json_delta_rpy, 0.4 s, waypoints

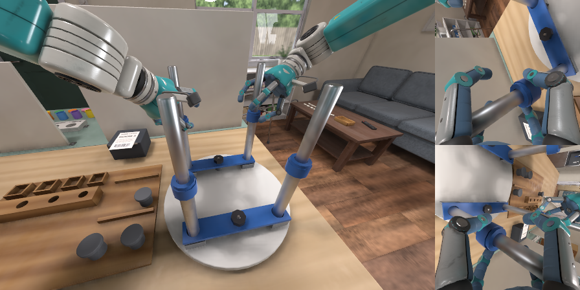R 526 -157 1017, -18 73 -65, 56 62 54, 64, tips 0 -39 123, 38 0 123, 0 38 123, -39 0 124. L 524 27 1016, 65 -40 -65, -76 -39 -52, 64, tips 0 39 123, 38 0 123, 0 -39 123, -39 0 123. Base. Head -8 36. Camera 163 -12 1171, 80 -11 -59, -14 -99 0

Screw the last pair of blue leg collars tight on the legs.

{"right": {"position": {"x": -3.7, "y": -1.1, "z": -0.1}, "rotation": {"roll": 0.1, "pitch": 0.0, "yaw": 18.5}, "thumb": {"thumb_x": 0.0, "thumb_y": -0.5, "thumb_z": 0.1}, "index": {"index_x": -0.2, "index_y": 0.0, "index_z": 0.1}, "middle": {"middle_x": 0.0, "middle_y": -0.3, "middle_z": 0.0}, "ring": {"ring_x": 0.3, "ring_y": 0.0, "ring_z": 0.0}}, "left": {"position": {"x": 2.7, "y": 4.1, "z": -0.5}, "rotation": {"roll": -0.1, "pitch": 0.4, "yaw": 21.4}, "thumb": {"thumb_x": 0.0, "thumb_y": -0.2, "thumb_z": 0.0}, "index": {"index_x": 0.3, "index_y": 0.0, "index_z": 0.0}, "middle": {"middle_x": 0.0, "middle_y": -0.1, "middle_z": -0.1}, "ring": {"ring_x": -0.3, "ring_y": 0.0, "ring_z": 0.0}}}
